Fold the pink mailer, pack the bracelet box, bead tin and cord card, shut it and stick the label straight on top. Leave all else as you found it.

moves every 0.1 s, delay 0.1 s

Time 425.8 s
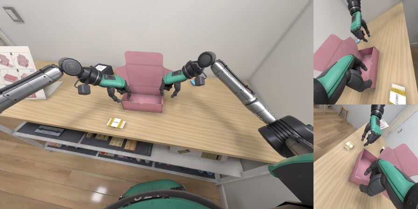C548 R509588344493600505403492521018t515524624i515570625m506543575r490540566l478539559e591572283 L456588337506600507412508453018t515476624i515430625m506457575r490460566l479461559e380552260 E492543

B490464533
B492472526
B495481518
B497491508
hold
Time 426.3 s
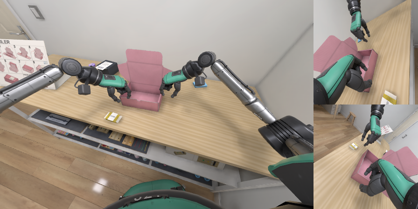C548 R509588344492600506403491521018t515524624i515570625m506543575r490540566l478539559e590572283 L456588338506600507412508453018t515476624i515430625m506457575r490460566l479461559e380552260 E492543

hold
hold
hold
hold
hold
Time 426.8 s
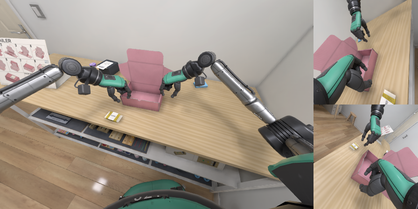C548 R509588344493600505403492521018t515524624i515570625m506543575r490540566l478539559e591572283 L456588337506600507412508453018t515476624i515430625m506457575r490460566l479461559e381552259 E492543

hold
hold
R517501510501508498500t501496500i500505500
R536503519501515497500t501490500i500510500
R547504526502520497500t500485500i500515500
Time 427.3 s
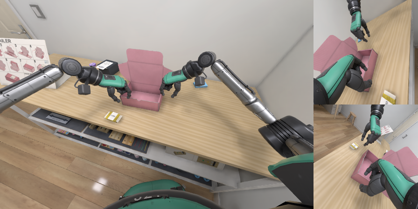C548 R511588345494600506403492524019t515523624i515571625m506543575r490540566l478539559e592571282 L456588337506600506412508453018t515476624i515430625m506457575r490460566l479461559e381552259 E492543

R546504526502520497500t500484500i500515500
R543505528502520496500
R540506531501520495500
R537507535502520496500
R535508538502520496500
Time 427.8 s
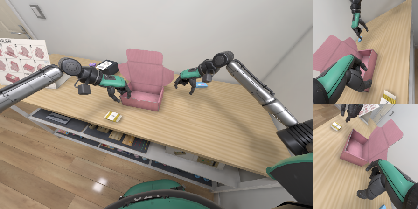C548 R533591359502600509416497555047t515505625i515589625m506543574r490540566l478539559e599568278 L456588337506600507412508453018t515476624i515430625m506457575r490460566l479461559e381552260 E492543

R534509539502520496500
R533509539502520496500
R533509539502520496500
R532510538502520496500
R532509539502520496500
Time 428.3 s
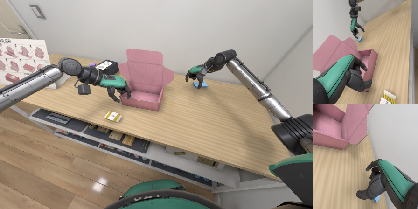C548 R551596378512599509440500580047t515504625i515589625m506543574r490540566l478539559e596567282 L456588337506600507412508453018t515476624i515430625m506457575r490460566l479461559e381552259 E492543

R532509539502520495500
R532509540502520495500
R532510539502520495500
R532510540503520496500
R530509537503519496500
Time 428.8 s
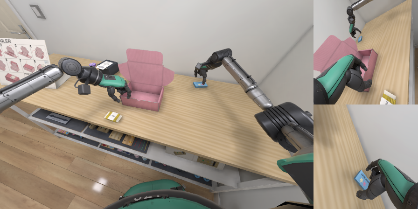C548 R568601398521598505471502596047t515504625i515589625m506543574r490540566l478539559e586564292 L456588337506600507412508453018t515476624i515430625m506457575r490460566l479461559e381552259 E492543

R519505524502512497500
R507501510501505498500
hold
hold
hold
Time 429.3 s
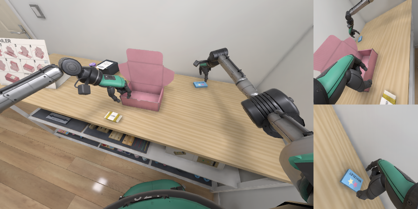C548 R577603408526597503489500599047t515504625i515589625m506543574r490540566l478539559e577560299 L456588337506600507412508453018t515476624i515430625m506457575r490460566l479461559e381552259 E492543

hold
R501513500
R503525500500499500500
R504531499
R503526500
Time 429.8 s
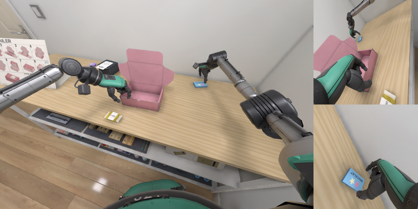C548 R577608408526597503488500599047t515504625i515589625m506543574r490540566l478539559e577561299 L456588337506600507412508453018t515476624i515430625m506457575r490460566l479461559e381552260 E492543

R501523500
R500519500
R500512499
hold
hold
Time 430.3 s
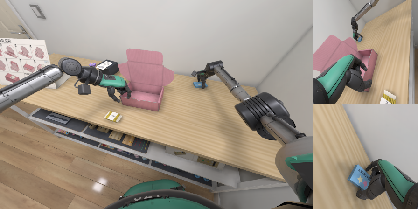C548 R578618408526597503488500599047t515504625i515589625m506543574r490540566l478539559e574563299 L456588337506600506412508453018t515476624i515430625m506457575r490460566l479461559e381552259 E492543

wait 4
R500499500
hold
hold
hold
Rt500505500i500494500
Rt500510500i500489500
Rt500511500i500488500
Rt500510500i500488500
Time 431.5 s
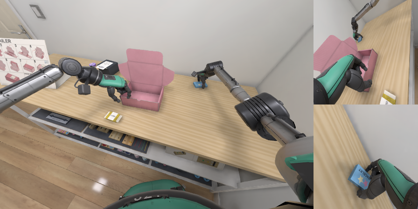C548 R578618408526597503488500599040t515508625i515584625m506543574r490540566l478539559e574563299 L456588337506600506412508453018t515476624i515430625m506457575r490460566l479461559e381552259 E492543

Rt499500500i500495500
Rt500502500m500500499
Rt501508499i501493499m500500497r500500497l501500498
Rt501512499i501491499
Rt501511499m500500497r500500497l501500497
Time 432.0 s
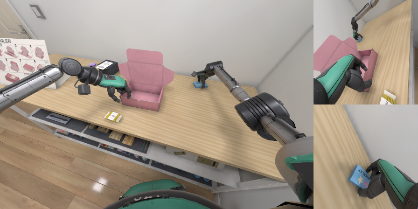C548 R578618408526597503488500599034t515512625i515578626m506543573r490540565l479539559e574563299 L456588337506600506412508453018t515476624i515430625m506457575r490460566l479461559e381552259 E492543

Rt501512498i501488498m500500497r500500497
Rm500500497l501500498
Rt500512499m500500497r500500497l500500498
hold
R500497500t500512499m500500497r500501497l500500498
R500488500
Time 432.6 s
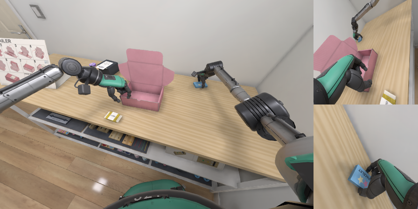C548 R578618408526597503488500599032t515513624i515577625m506544568r490540560l479540555e574563299 L456588337506600506412508453018t515476624i515430625m506457575r490460566l479461559e381552259 E492543

R499477500500499500500m500500497r500501498l500501498
R494473494500497500500
R488474486500495500500m500501498r499501498l500501498
R479479475500491500500e529509481
R472481467500487500500
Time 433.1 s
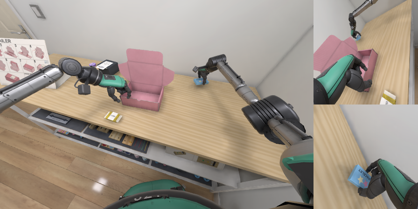C548 R575608404526597505483500599033t515513624i515577625m506544564r490542557l478541552e579564296 L456588337506600506412508453018t515476624i515430625m506457575r490460566l479461559e381552259 E492543

R465484460499484500500
R463484457499483500500
R462485456499483500500
R462485456499483501500
R462485457499483501500
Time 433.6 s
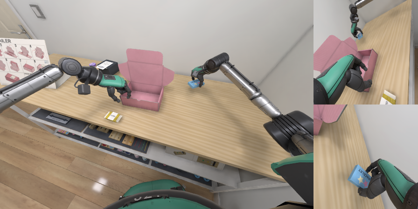C548 R557600385524596512457500590033t515513624i515577625m506545563r490542556l478541551e593568284 L456588337506600506412508453018t515476624i515430625m506457575r490460566l479461559e381552259 E492543

R462485457499483500500
R462485457500483500500
R461486457499483501500
R460487461499483501500
R457488465499483500500
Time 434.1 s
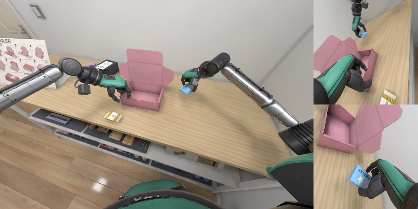C548 R538593364519596518433500574033t515513624i515577625m506545563r490542556l478541551e600567277 L456588337506600506412508453018t515476624i515430625m506457575r490460566l479461559e381552260 E492543

R452491473499483500500
R448494482499483500500
R446497493499483501500
R446499504500484501500
R447501515500484501500
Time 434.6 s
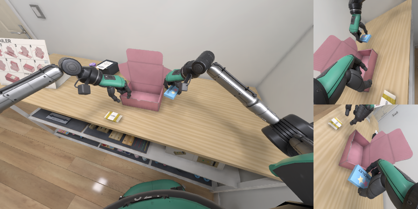C548 R514589354514597522415500552033t515513624i515577625m506545563r490542556l478541551e593570283 L456588337506600507412508453018t515476624i515430625m506457575r490460566l479461559e381552260 E492543

R449502522500483500500
R450503527500483500500
R453503527500484501500
R469502518500490501500
hold
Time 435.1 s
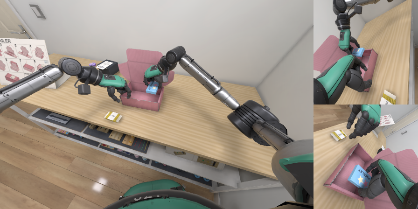C548 R489591365507597524404501526033t515513624i515577625m506545563r490542556l478541551e571569296 L456588337506600506412508453018t515476624i515430625m506457575r490460566l479461559e381552259 E492543

R500500501
R502499500501500501500
hold
R500500500
R499507501
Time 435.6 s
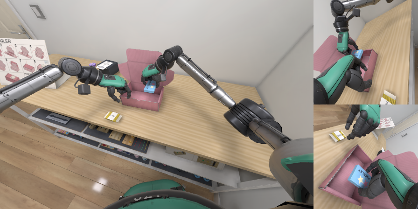C548 R487591366506597525403500525033t515513624i515577625m506545563r490542556l478541551e568569298 L456588337506600507412508453018t515476624i515430625m506457575r490460566l479461559e381552260 E492543

R497518502500501500500
R496527502
R497531501
R498532501501500500500
R499533500t502512499m500501499r500501500l500501500
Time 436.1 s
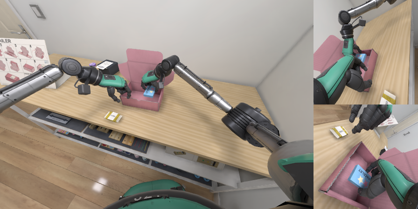C548 R486602367506597525403500526033t515513624i515577625m506545563r490542556l478541551e567572296 L456588337506600506412508453018t515476624i515430625m506457575r490460566l479461559e381552259 E492543

R500531500
R501527500
R500522500
R500516500
R500510500
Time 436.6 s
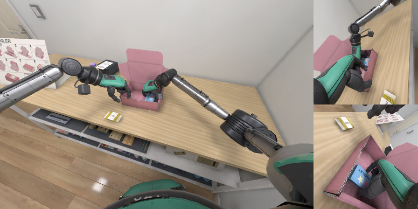C548 R486615367506596525403500526034t516512624i515577625m506546563r490543556l478542551e566577293 L456588337506600507412508453018t515476624i515430625m506457575r490460566l479461559e381552259 E492543

R500504499
hold
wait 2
Rt500506500i501495500
Rt500499500i500499500
Ri500501500
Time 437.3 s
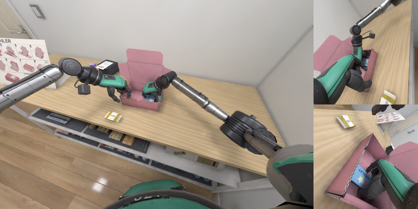C548 R486617367506596526403500526034t516512624i515577625m506546563r490543556l478542551e566578292 L456588337506600506412508453018t515476624i515430625m506457575r490460566l479461559e381552259 E492543

Rt500499500i500501500
Rt500499500i500502500
Rt500498500i500503500
Rt500492500i500510500m500499504r500499502l501498502
Rt499494500i500509500m500499506r500498506l500499503
Rt499497500i500506500l501498506
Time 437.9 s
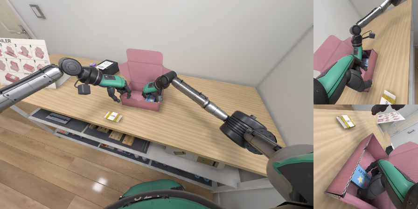C548 R486617367506596526403500526041t516508625i515583626m506545563r490542557l478541552e566578292 L456588337506600506412508453018t515476624i515430625m506457575r490460566l479461559e381552259 E492543

Rm500500506
R500498500m500500505r500500502l500500503
R500496500m500499505r500500502l500500502
R499490500r500500502
R499484499r500500502
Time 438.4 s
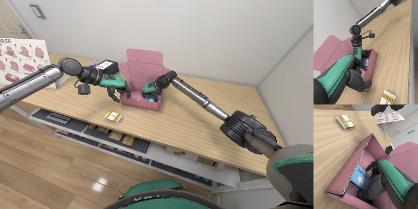C548 R486617367506596526403500526046t515505625i515589626m506544573r490541563l478540558e566578292 L456588337506600506412508453018t515476624i515430625m506457575r490460566l479461559e381552259 E492543

R499474497r500500502l501500501
R499466495
R498459493500501500500e504486508
R498457492499501500500
R498461490498503502500
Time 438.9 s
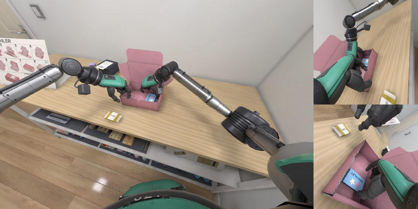C548 R485603366506596526403499526046t515505625i515589626m506543574r490541566l479539559e567574295 L456588337506600506412508453018t515476624i515430625m506457575r490460566l479461559e381552259 E492543

R498470489496507504500
R497479487494511506500
R497487486492514507500
R497491484492515508500
R498493484492515508500
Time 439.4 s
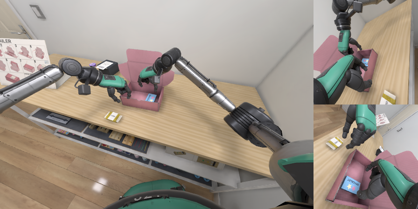C548 R484590360502598518408495539046t515505625i515589626m506543574r490541566l479539559e568572296 L456588337506600506412508453018t515476624i515430625m506457575r490460566l479461559e381552259 E492543

R498495487493512507500
R499497493496507504500
hold
hold
hold
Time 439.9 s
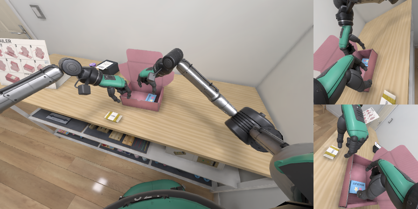C548 R483587354495599509417491555046t515505625i515589626m506543574r490541566l479539559e570574294 L456588337506600506412508453018t515476624i515430625m506457575r490460566l479461559e381552260 E492543

B500501499
B500506494
B500512488
B500520481
B501526475
B501533468
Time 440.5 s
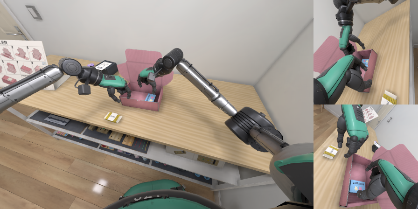C548 R483587354495599509417491555046t515505625i515589626m506543574r490541566l479539559e569574294 L455588337506600506412508453018t515476624i515430625m506457575r490460566l479461559e380552259 E492543

B502539462
B502545457
B502550452
B502554448
B503558443
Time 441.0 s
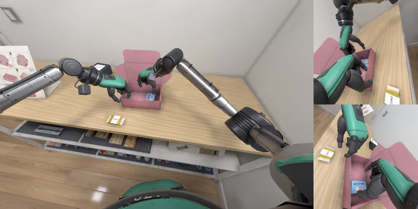C548 R483587354495599509417491555046t515505625i515589626m506543574r490541566l479539559e569574294 L456588337506600506412508453018t515476624i515430625m506457575r490460566l479461559e380552259 E492543

R499500500 B504562440
B504565437
B504566436
B504567434
B504568434
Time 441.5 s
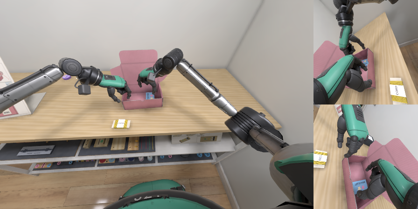C548 R483588354495599509417491555046t515505625i515589626m506543574r490541566l479539559e570574294 L456588338506600507412508453018t515476624i515430625m506457575r490460566l479461559e381552260 E492543

B504569434
B504568435
B504566436
B504563438
B504560441
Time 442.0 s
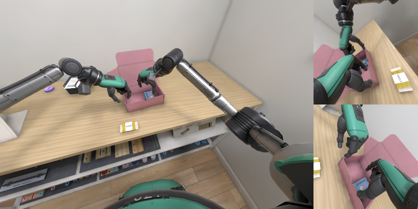C548 R483588354495599509417491555046t515505625i515589626m506543574r490541566l479539559e570574294 L456588338506600507412508453018t515476624i515430625m506457575r490460566l479461559e381552260 E492543

B503557445
B503552449
B502548454
B502542459
B501537465
